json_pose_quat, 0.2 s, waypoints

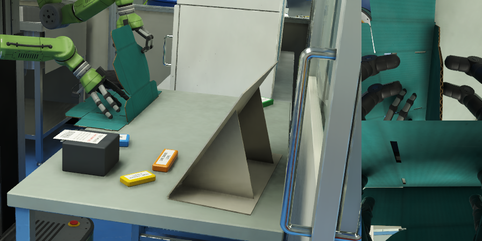R 379 -92 826, 73 8 -68, -10 100 1, 126, tips 16 -75 146, 18 76 146, -18 74 147, -18 -74 147. L 371 148 959, 27 0 -96, 96 1 27, 48, tips 18 32 131, 18 -32 130, -18 -32 130, -18 31 130. Base. Camera 932 -1877 1342, -18 94 -29, 98 20 6
{"right": {"position": [0.379, -0.092, 0.826], "rotation": [0.398, -0.043, 0.916, 0.024], "gripper": 0.126, "thumb": [0.016, -0.075, 0.146], "index": [0.018, 0.076, 0.146], "middle": [-0.018, 0.074, 0.147], "ring": [-0.018, -0.074, 0.147]}, "left": {"position": [0.371, 0.148, 0.959], "rotation": [0.096, 0.696, 0.705, 0.098], "gripper": 0.048, "thumb": [0.018, 0.032, 0.131], "index": [0.018, -0.032, 0.130], "middle": [-0.018, -0.032, 0.130], "ring": [-0.018, 0.031, 0.130]}, "base": [0.000, 0.000, 0.000]}

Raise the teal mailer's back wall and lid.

{"right": {"position": [0.375, -0.093, 0.818], "rotation": [0.438, -0.053, 0.897, 0.024], "gripper": 0.120, "thumb": [0.018, -0.071, 0.148], "index": [0.018, 0.069, 0.149], "ring": [-0.018, -0.073, 0.147]}, "left": {"position": [0.334, 0.147, 0.940], "rotation": [0.085, 0.699, 0.705, 0.086], "thumb": [0.018, 0.032, 0.130], "index": [0.018, -0.033, 0.131], "middle": [-0.018, -0.033, 0.131], "ring": [-0.018, 0.029, 0.129]}}
